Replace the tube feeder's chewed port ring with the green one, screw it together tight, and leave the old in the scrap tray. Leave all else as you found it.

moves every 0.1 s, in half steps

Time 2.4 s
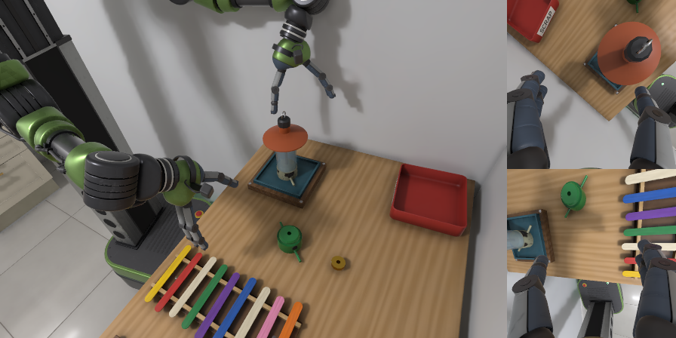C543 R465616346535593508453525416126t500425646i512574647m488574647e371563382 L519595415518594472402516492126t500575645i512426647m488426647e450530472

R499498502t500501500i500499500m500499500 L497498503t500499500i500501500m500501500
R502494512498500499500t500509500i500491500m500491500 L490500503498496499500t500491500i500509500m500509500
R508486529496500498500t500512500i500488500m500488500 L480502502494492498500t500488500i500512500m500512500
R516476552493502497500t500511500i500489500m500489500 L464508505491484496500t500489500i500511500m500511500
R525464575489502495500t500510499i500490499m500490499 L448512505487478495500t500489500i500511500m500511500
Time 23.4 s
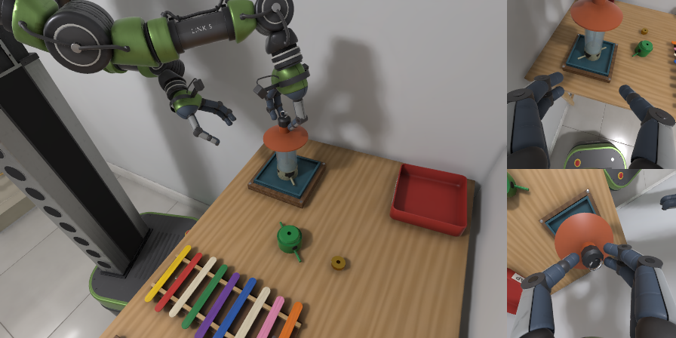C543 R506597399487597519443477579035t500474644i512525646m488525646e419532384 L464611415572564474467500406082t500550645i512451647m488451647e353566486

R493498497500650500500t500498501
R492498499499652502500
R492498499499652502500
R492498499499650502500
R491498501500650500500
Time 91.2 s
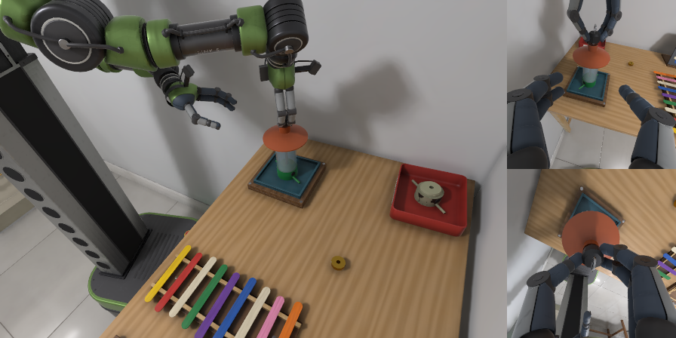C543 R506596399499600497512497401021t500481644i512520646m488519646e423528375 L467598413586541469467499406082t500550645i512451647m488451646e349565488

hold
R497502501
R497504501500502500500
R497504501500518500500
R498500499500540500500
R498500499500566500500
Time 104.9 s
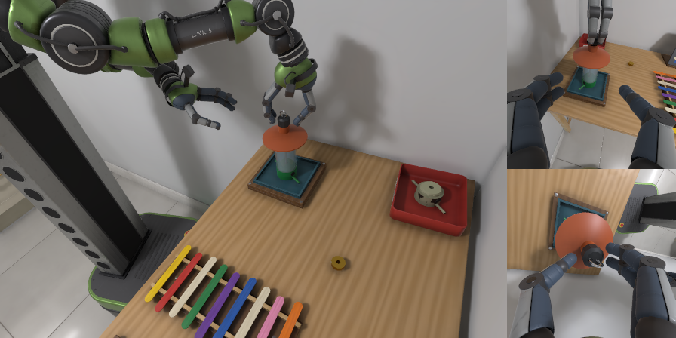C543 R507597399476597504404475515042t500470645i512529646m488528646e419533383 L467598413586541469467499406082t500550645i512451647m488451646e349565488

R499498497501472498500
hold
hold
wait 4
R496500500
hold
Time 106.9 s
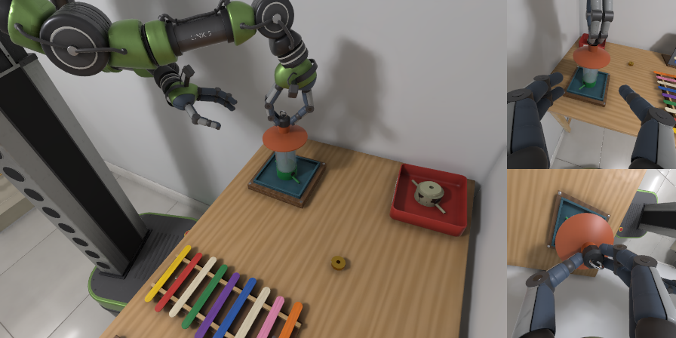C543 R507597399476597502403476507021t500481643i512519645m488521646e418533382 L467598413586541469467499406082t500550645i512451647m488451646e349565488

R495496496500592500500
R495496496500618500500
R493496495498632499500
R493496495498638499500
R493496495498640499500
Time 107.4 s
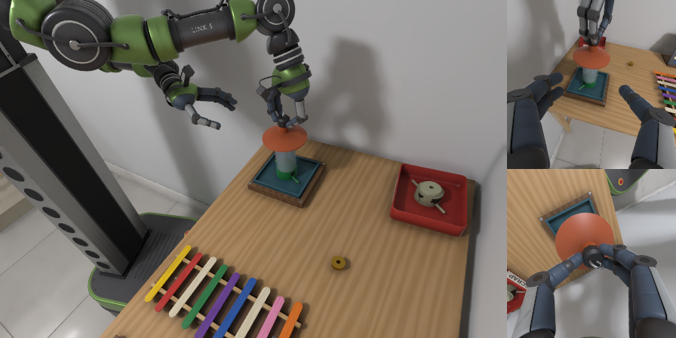C543 R506597398484597519438476574021t500481643i512519645m488520646e419532384 L467598413586541469467499406082t500550645i512451647m488451646e349565488

R493496497500642500500
R492496499500642500500
R492496499500642500500
R492496499499640502500
R494496500499640502500
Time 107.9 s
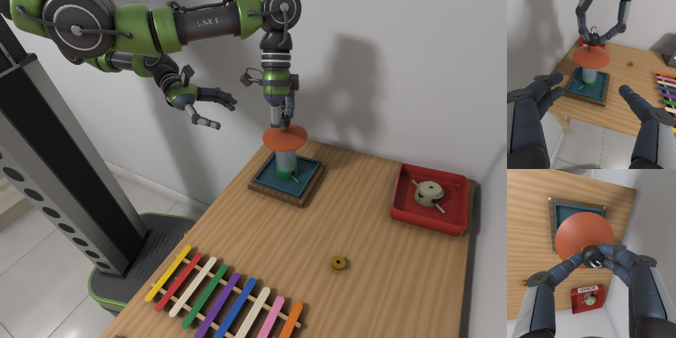C543 R506597398510597522540476588021t500481643i512519645m488520646e423527384 L467598413586541469467499406082t500550645i512451647m488451646e349565488

R493496501499640502500
R493496501500642500500
R494496504500642500500
R495496502500642500500
R497496503502640501500
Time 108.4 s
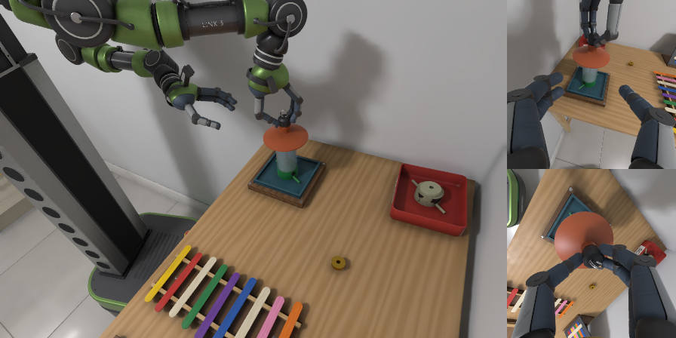C543 R506597399524597502596476512021t500481643i512518645m488520646e426522384 L467598413586541469467499406082t500550645i512451647m488451646e349565488

R497496503502640501500
R497496503502640501500
R498496504500642500500
R499496502500642500500
R501496503501642498500
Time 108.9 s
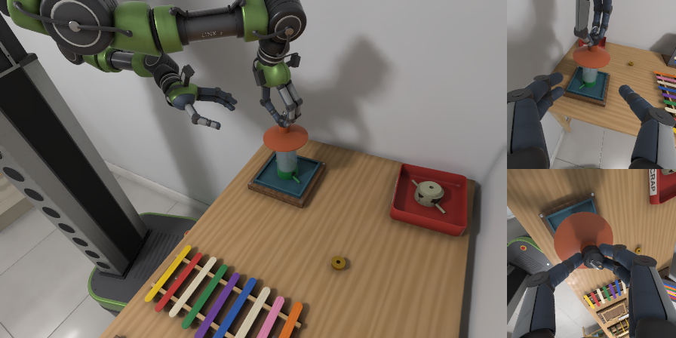C543 R506597399514597481560476424021t500481644i512518645m488520646e424525382 L467598413586541469467499406082t500550645i512451647m488451646e349565488

R502498501501642498500
R502498501501642498500
R503498499501642498500
R502498496501640498500
R502496496501640498500
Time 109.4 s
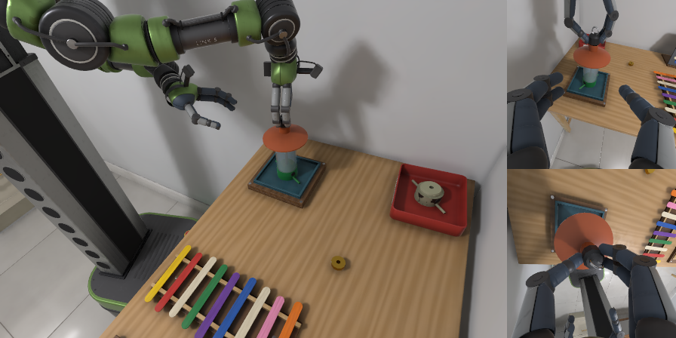C543 R506598399491597478466476409021t500481644i512518645m488520646e421530381 L467598413586541469467499406082t500550645i512451647m488451646e349565488

R502496496500638500500
R501496498500626500500
R501498498498608499500
R498496499499570497500
R498496499499536497500
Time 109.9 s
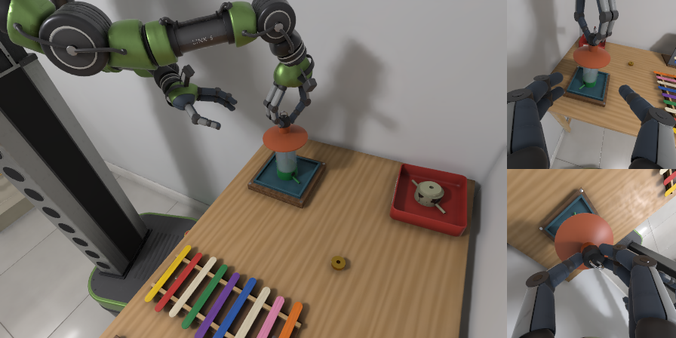C543 R507598399478597490412476459021t500481643i512518645m488520646e418533382 L467598413586541469467499406082t500550645i512451647m488451646e349565488

hold
hold
Rt500525488i500479491m500476489
R496496498500500500500
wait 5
R496494498
hold
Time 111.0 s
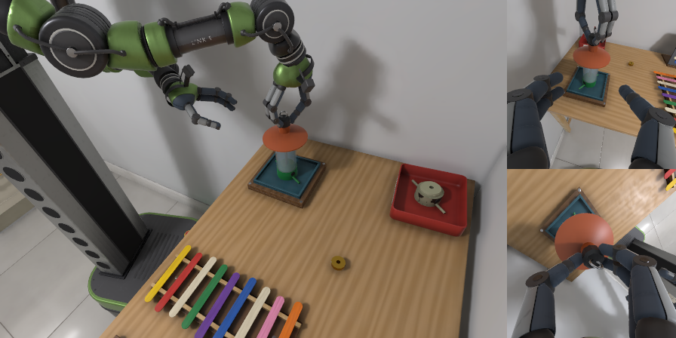C543 R507598399478597491411476461021t500481644i512518645m488520646e418534382 L467598413586541469467499406082t500550645i512451647m488451646e349565488

hold
R497494501500488500500t500519492i500484494m500482493
R496494500500474500500t500507498i500494498m500494498
R495494502500448500500t500499500i500501500m500501500
R495496502500424500500t500498500i500502500m500502500
R493496501500394500500t500498500i500503500m500503500
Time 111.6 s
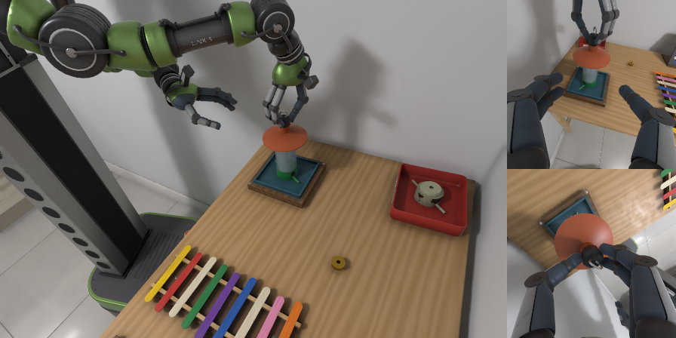C543 R507597399481597485423476441026t500478644i512520646m488521646e418533381 L467598413586541469467499406082t500550645i512451647m488451646e349565488

R493498501499372502500t500497500i500504500m500504500
R490498503502358501500t500494500i500507500m500506500
R491498501502352501500t500493501i500507501
R491498501502350501500t500495501m500504501
R492498499502348501500
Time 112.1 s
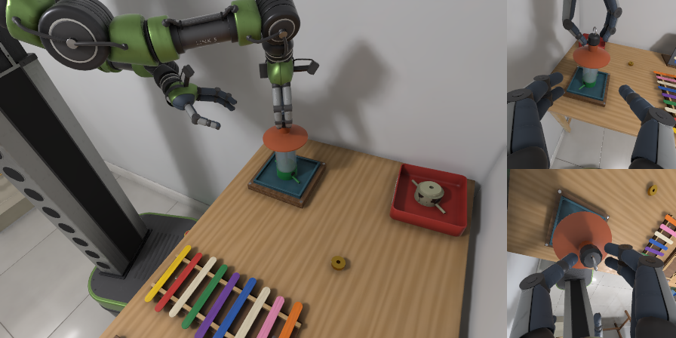C543 R506597399502597476508476403040t500470645i512527646m488527646e421530381 L467598413586541469467499406082t500550645i512451647m488451646e349565488

R492498499502348501500
R493498497502350501500i500501500
R493496497502350501500
R493498495500350500500
R493496495500350500500
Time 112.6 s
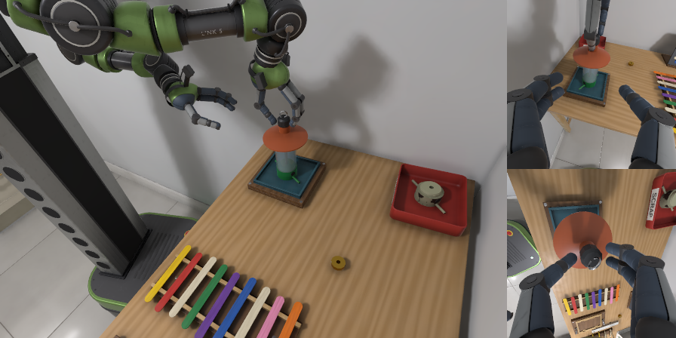C543 R506597399523597491590476463042t500470645i512529647m488529647e425524382 L467598413586541469467499406082t500550645i512451647m488451646e349565488

R494498493499350502500
R496498494499350502500
R498498495499350502500
R500498496500348500500
R500498496500348500500
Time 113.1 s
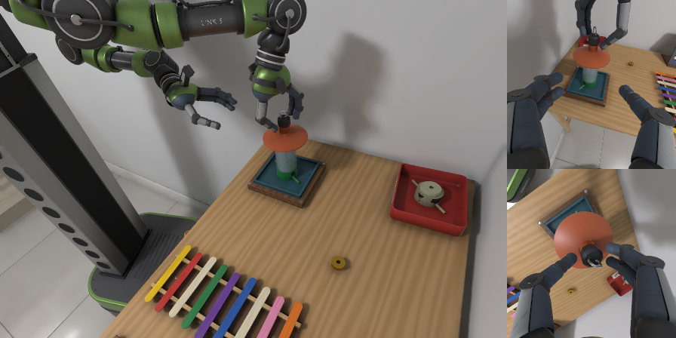C543 R506597398518597516574476562042t500470645i512529647m488529647e425523384 L467598413586541469467499406082t500550645i512451647m488451646e349565488

R500498496500348500500
R500498496498350499500
R501498498498350499500
R502496501498350499500
R502498501498350499500
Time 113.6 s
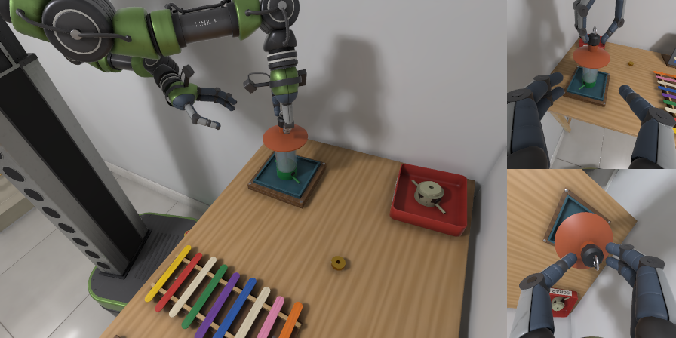C543 R506597398494597524479475595042t500470645i512529647m488529647e421529384 L467598413586541469467499406082t500550645i512451647m488451646e349565488

R502498501498350499500
R501500503501350498500
R501498503501354498500
R499498502501374498500
R500498500499402497500
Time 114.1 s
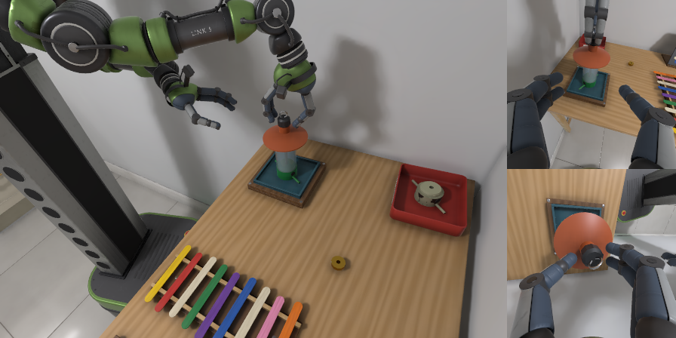C543 R507597399477597509410475536042t500470645i512529647m488529647e419533383 L467598413586541469467499406082t500550645i512451647m488451646e349565488

R498498499501442498500
R499498497501472498500
hold
hold
hold
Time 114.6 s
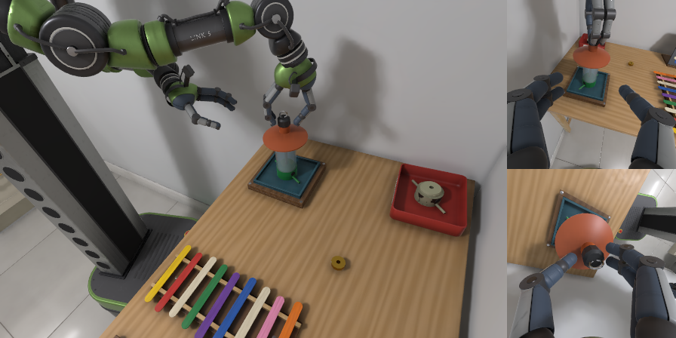C543 R507597399476597501403476503042t500470645i512529647m488529647e418533382 L467598413586541469467499406082t500550645i512451647m488451646e349565488

hold
hold
hold
R497500501
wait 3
Rt500504500i500496500m500495500
Rt500512500i500488500m500488500
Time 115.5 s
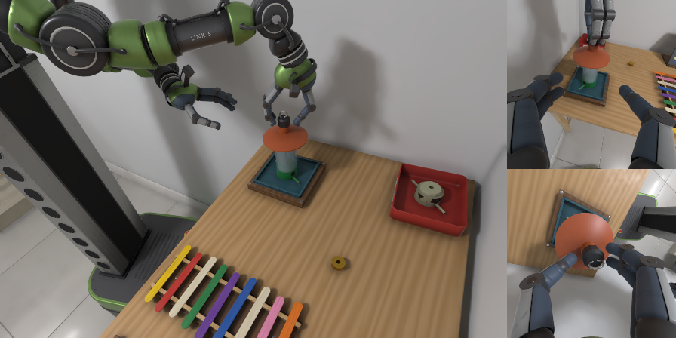C543 R507598399476597501403476503041t500470645i512528647m488528647e418533382 L467598413586541469467499406082t500550645i512451647m488451646e349565488

hold
Rt500507498i500494498m500493498
Rt500516493i500487495m500486494
Rt500526487i500480491m500478490
R498496499500504500500t500526487i500480492m500478491
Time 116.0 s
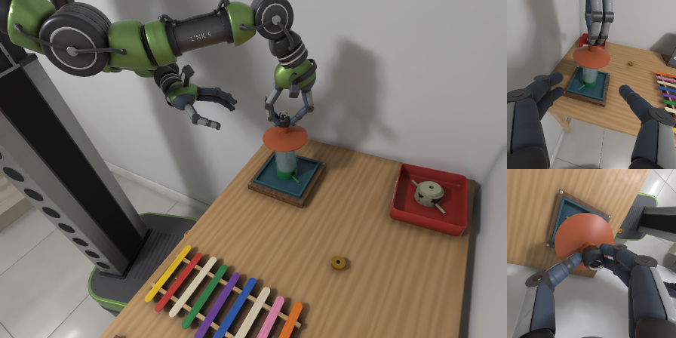C543 R507598399476597501403476503023t500480644i512519646m488520646e418533382 L467598413586541469467499406082t500550645i512451647m488451646e349565488

R497496497500526500500t500526487i500479492m500477491
R497496497500556500500
R495494496500592500500m500476490
R493496495500618500500
R494496493500632500500
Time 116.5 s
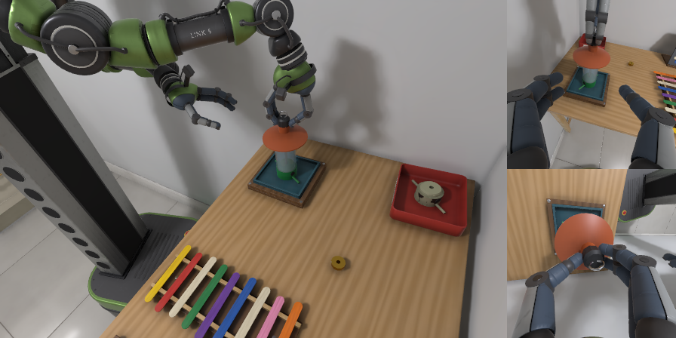C543 R506598399478597511414476544022t500481643i512518646m488520646e418533383 L467598413586541469467499406082t500550645i512451647m488451646e349565488

R493496495500638500500
R493496495498640499500
R493496497497642501500
R492494499497642501500
R492496499500642500500
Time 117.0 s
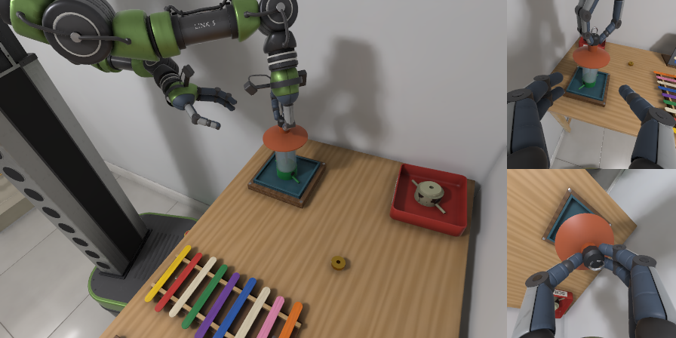C543 R506598398495597524482476595021t500481643i512518646m488520646e421528384 L467598413586541469467499406082t500550645i512451647m488451646e349565488

R492496499500640500500
R492496499500640500500
R493496501500640500500
R493494501500642500500
R495496502500642500500
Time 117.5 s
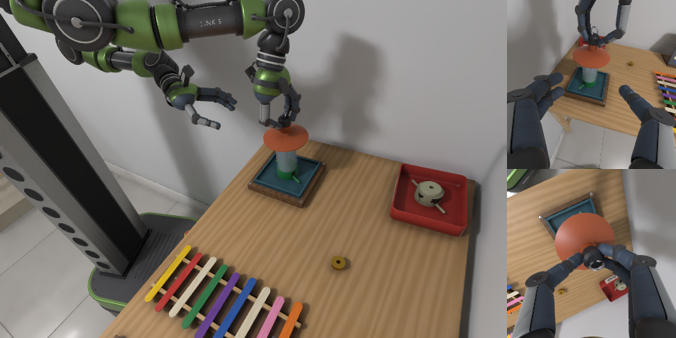C543 R506598399520597514578476557021t500481643i512518646m488520646e425524384 L467598413586541469467499406082t500550645i512451647m488451646e349565488

R495496502501642503500
R497496503502642501500
R497496503500642500500
R497496503500640500500
R497496503500640500500
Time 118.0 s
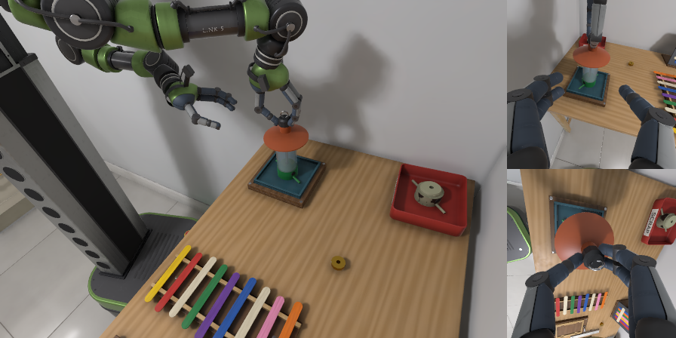C543 R506598399523597493593476472021t500481643i512518646m488520646e425523383 L467598413586541469467499406082t500550645i512451647m488451646e349565488

R499496502502640501500
R499496502500642500500
R502496501500642500500
R502496501501642498500
R502496501501642498500
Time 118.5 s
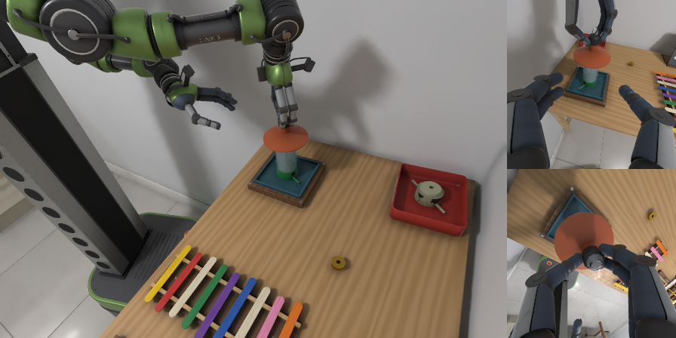C543 R506598399505597476525476406021t500481643i512518646m488520646e422528381 L467598413586541469467499406082t500550645i512451647m488451646e349565488

R501496498501640498500
R501496498501640498500
R501496498501638498500
R501496498500626500500
R499496497500608500500
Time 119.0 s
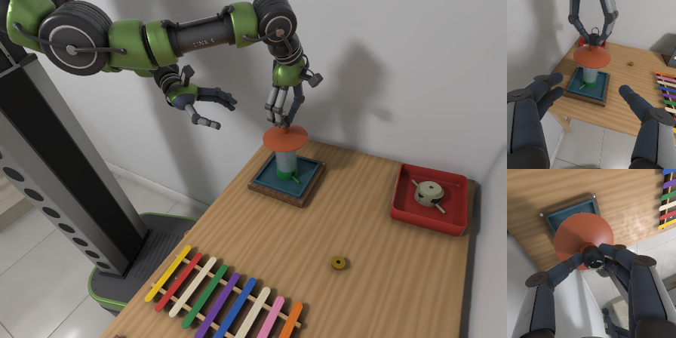C543 R507598399482597484427476436021t500481643i512518646m488520646e419533381 L467598413586541469467499406082t500550645i512451647m488451646e349565488

R499496497500570500500
R498496499499536497500
hold
hold
R496494498500500500500
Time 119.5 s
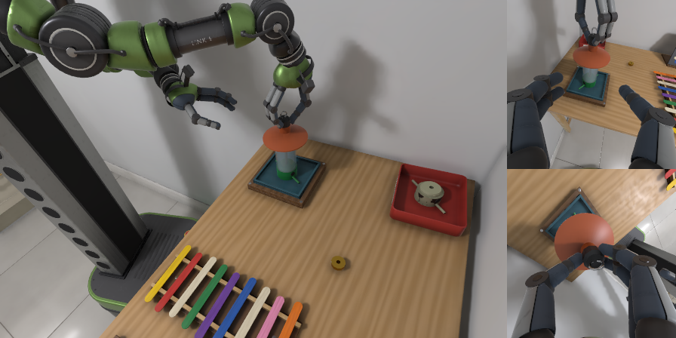C543 R507598399478597491411476461021t500481643i512518646m488520646e418534382 L467598413586541469467499406082t500550645i512451647m488451646e349565488

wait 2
R498496499500490500500t500513495i500489496m500487495
R496496500500474500500t500501500i500499500m500499500
R495496502500448500500t500499500i500501500m500501500
R495496502500424500500t500498500i500503500m500503500
R493496501499394502500t500498500i500504500m500504500
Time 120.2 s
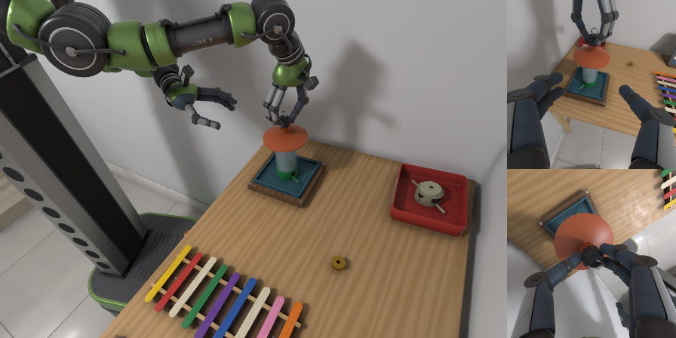C543 R507598399481597485423476441027t500477644i512520646m488521646e418533382 L467598413586541469467499406082t500550645i512451647m488451646e349565488

R493498501500372500500t500494500i500508500m500508500
R490498503502356501500t500492500
R490500503502352501500t500493501
R491498501502350501500t500497501m500502500
R492498499502350501500t500500501
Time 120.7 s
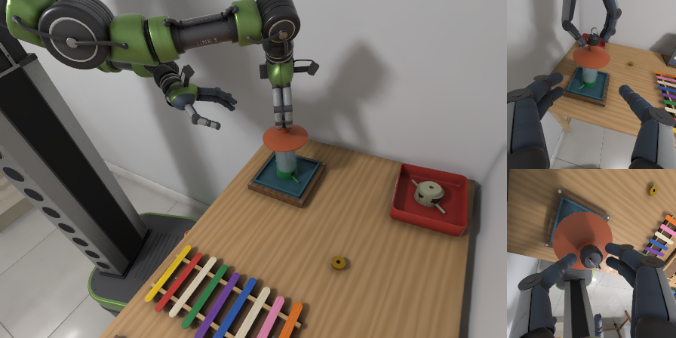C543 R506598399502597475508475403042t500469645i512528646m488529646e421529381 L467598413586541469467499406082t500550645i512451647m488451646e349565488

R493498497502348501500
R493498497502350501500
R493498497502350501500
R493496495502350501500
R493496495499350502500
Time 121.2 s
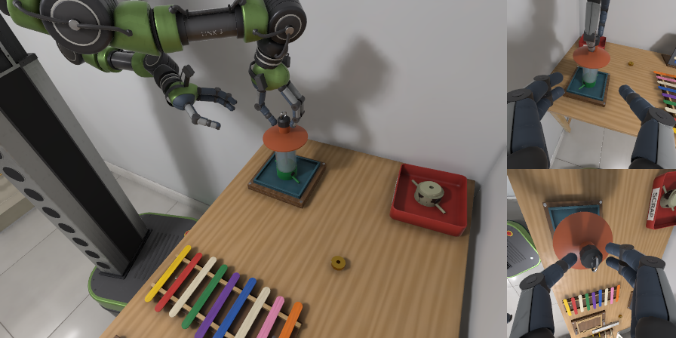C543 R506598399522597491589476463041t500470645i512528646m488529646e425524382 L467598413586541469467499406082t500550645i512451647m488451646e349565488

R494496493499350502500
R496496494499350502500
R496498494500348500500
R498498495500348500500
R498500495500348500500
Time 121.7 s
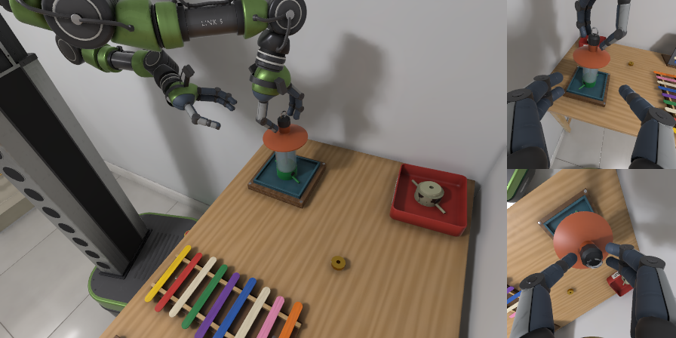C543 R506598398519597516574476562041t500470645i512528646m488529646e425523384 L467598413586541469467499406082t500550645i512451647m488451646e349565488

R502498496498350499500
R501498498498350499500
R501498498498350499500
R502498501498348499500
R500498500500348500500
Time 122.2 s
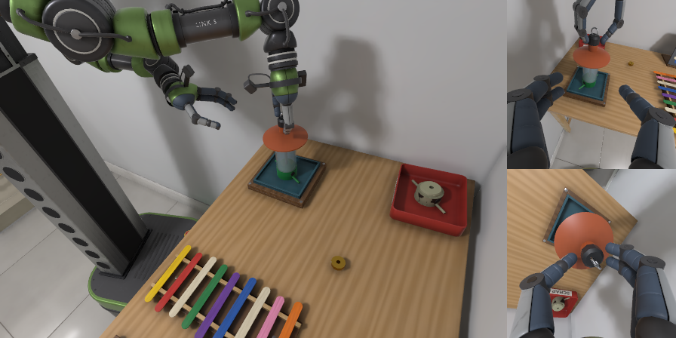C543 R506598398494597524479475595041t500470645i512528646m488529646e421529384 L467598413586541469467499406082t500550645i512451647m488451646e349565488

R502498501500350500500
R502498501500350500500
R501498503499354497500
R501498503500376496500
R499498502501404498500
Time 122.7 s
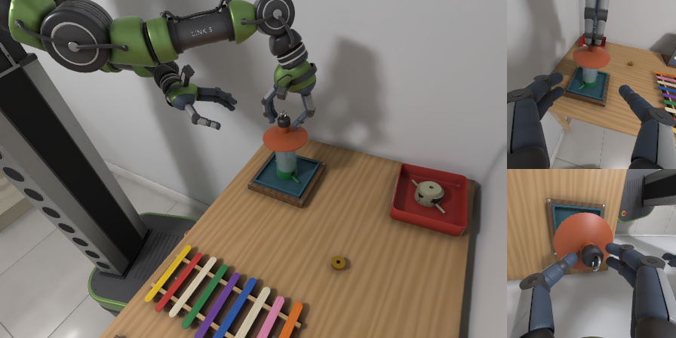C543 R507598399476597507407476528041t500470645i512528646m488529646e419532383 L467598413586541469467499406082t500550645i512451647m488451646e349565488

R498498499501442498500
hold
hold
R499498497500498500500
hold
